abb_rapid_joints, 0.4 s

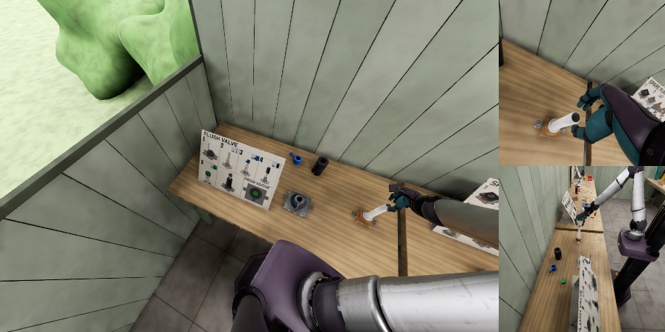R joints 41 30 24 116 8 1 -27, 522 -129 199, 0 0 -100, 100 -8 0, 36, tips 15 21 124, 24 72 125, 6 73 125, -10 40 66, -21 39 60. Torso joints 765. Base. Camera -1 194 837, 44 32 -84, 59 -81 0
MoveAbsJ [41.5,30.1,23.9,115.6,7.6,1.1,-27.4], vmax, fine, tool0;
g_MoveTo 36.2;
Set_thumb [14.7,21.3,124.3];
Set_index [23.6,72.3,125.2];
Set_middle [6.0,72.7,125.0];
Set_ring [-9.7,40.1,66.2];
Set_little [-21.4,38.9,59.6];
Set_torso [764.9];
Set_base [0.0,0.0,0.0];

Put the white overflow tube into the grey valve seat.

MoveAbsJ [41.1,34.1,23.5,116.0,6.8,-3.0,-27.9], vmax, fine, tool0;
g_MoveTo 35.9;
Set_thumb [14.3,21.2,124.1];
Set_middle [6.0,72.8,124.9];
Set_ring [-9.7,40.2,66.9];
Set_little [-21.1,38.9,59.0];
Set_base [-0.2,-0.2,0.0];
